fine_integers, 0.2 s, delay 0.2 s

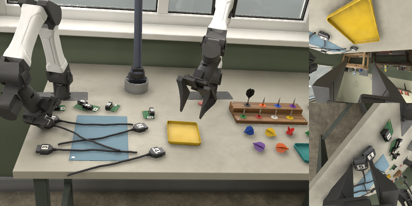R 278 -344 824, -23 51 -83, -74 46 49, 47. L 360 135 901, 55 -49 -68, 68 73 2, 69. Camera 1352 -203 1500, -86 18 -49, 16 98 8
27810,-34375,82446,-13341,26653,9077,4656,35955,13506,90124,8627,21747,-3572,6900

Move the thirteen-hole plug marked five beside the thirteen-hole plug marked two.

27781,-34297,82413,-13341,26653,9077,2612,35946,13501,90116,8629,21748,-3572,6900
